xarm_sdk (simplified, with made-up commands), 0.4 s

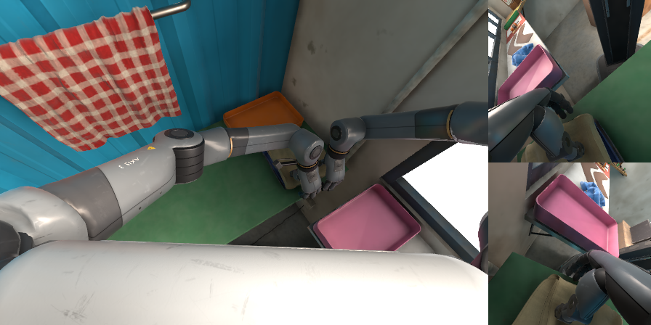R 451 -281 39, 29 20 -94, -91 -25 -33, 56, tips 17 10 124, 27 83 125, 6 83 125, -16 83 121. L 406 -183 42, 35 9 -93, 78 53 34, 56, tips 17 -10 124, 27 -83 125, 6 -83 124, -16 -83 121. Base. Head 2 62. Camera 115 2 740, 47 2 -88, 4 -100 0
right.set_servo_cartesian([450.6, -281.5, 38.8, -160.3, 6.5, -72.1])
right.set_gripper_position(495)
right.move_thumb(16.8, 10.4, 123.7)
right.move_index(26.8, 82.9, 124.9)
right.move_middle(5.6, 82.7, 124.6)
right.move_ring(-15.8, 83.2, 121.1)
left.set_servo_cartesian([405.9, -183.3, 41.9, 159.9, 6.8, 121.9])
left.set_gripper_position(496)
left.move_thumb(16.6, -10.2, 123.6)
left.move_index(26.8, -82.7, 124.5)
left.move_middle(5.6, -82.9, 124.3)
left.move_ring(-15.8, -83.1, 121.1)
base.move(0.0, 0.0, 0.0)
head.move(2.0, 62.0)

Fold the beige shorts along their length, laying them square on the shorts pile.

right.set_servo_cartesian([451.1, -281.4, 37.2, -160.3, 6.5, -72.1])
right.set_gripper_position(497)
right.move_thumb(16.8, 10.1, 123.8)
right.move_index(26.5, 82.4, 124.8)
right.move_middle(5.6, 82.8, 124.6)
right.move_ring(-15.9, 83.4, 121.1)
left.set_servo_cartesian([405.7, -183.6, 39.7, 159.9, 6.8, 121.9])
left.move_thumb(16.7, -10.4, 123.6)
left.move_index(26.6, -82.9, 124.5)
left.move_middle(5.6, -83.0, 124.2)
left.move_ring(-15.7, -82.9, 121.1)
head.move(1.9, 61.8)
